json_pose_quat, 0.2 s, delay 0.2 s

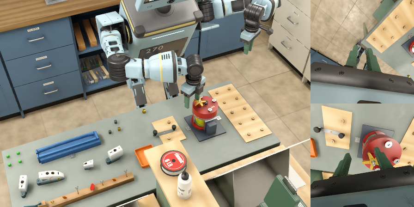R 515 -40 155, 0 0 -100, -40 92 0, 60. L 368 327 220, 0 0 -100, 47 -88 0, 23. Base. Camera 1630 -660 1424, -65 26 -71, 39 92 -2
{"right": {"position": [0.515, -0.040, 0.155], "rotation": [0.001, -0.206, 0.979, -0.001], "gripper": 0.060}, "left": {"position": [0.368, 0.327, 0.220], "rotation": [0.002, -0.971, -0.241, 0.001], "gripper": 0.023}, "base": [0.000, 0.000, 0.000]}

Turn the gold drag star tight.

{"right": {"position": [0.548, -0.010, 0.155], "rotation": [0.002, -0.342, 0.940, 0.004]}}
